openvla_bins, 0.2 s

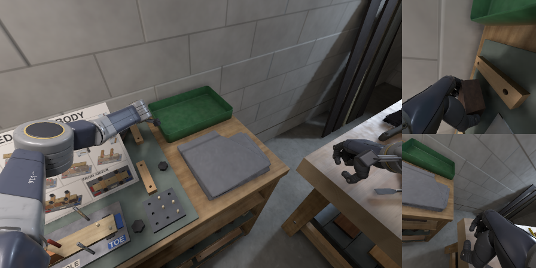R 378 98 517, 0 69 72, 0 -72 69, 11, tips 18 28 106, 17 66 107, 6 43 74, -10 40 66, -22 39 59. L -366 3 808, -57 73 38, 41 66 -63, 49, tips 16 -14 124, 21 -79 125, 4 -78 125, -12 -78 122, -28 -88 110. Base. Head 0 46. Camera 644, 0 -69 -72

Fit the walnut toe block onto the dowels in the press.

128 128 128 128 128 128 30 128 128 128 128 128 128 128 128 128 128 128 128 128 128 128 149 124 115 130 137 126 92 128 128 128 128 128 128 128 128 128 128 128 128 128 128 128 128 128 128 128 128
